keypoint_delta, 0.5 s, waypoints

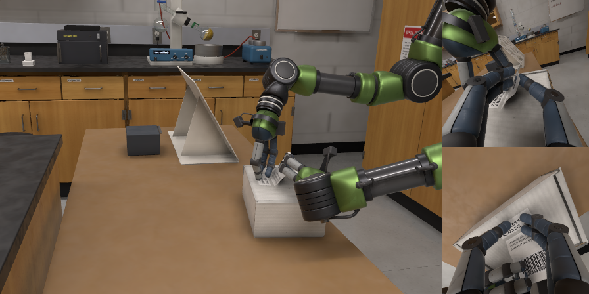R 109 363 996, -3 100 1, 44 1 90, 15, tips 0 -16 145, 12 16 147, -12 16 147. L 178 331 970, -31 -5 95, 87 39 30, 1, tips 0 9 144, 12 -9 146, -12 -10 146. Base. Camera 464, 1 29 96, 100 -3 0

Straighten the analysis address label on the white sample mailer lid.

R500510500499500497504500506t500494502i500499499m500499501 L499501500517507505483492494t500513502i500494500m500494500 B500500500
